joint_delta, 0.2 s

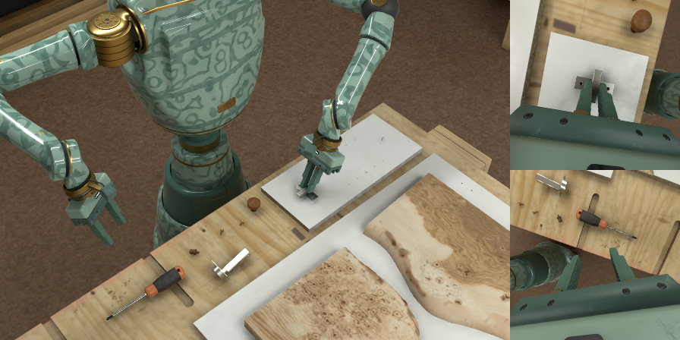R joints 91 106 -95 121 -107 72 -38, 338 -465 1068, 33 19 -93, 52 -86 1, 50. L joints 92 23 -119 94 -95 43 -35, 442 22 939, 1 -42 -91, -100 -1 -1, 12. Torso joints 419. Base. Camera 1263 -820 2274, -52 43 -74, 64 76 -1

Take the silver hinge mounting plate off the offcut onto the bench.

L522507507517507517500488 B500500500
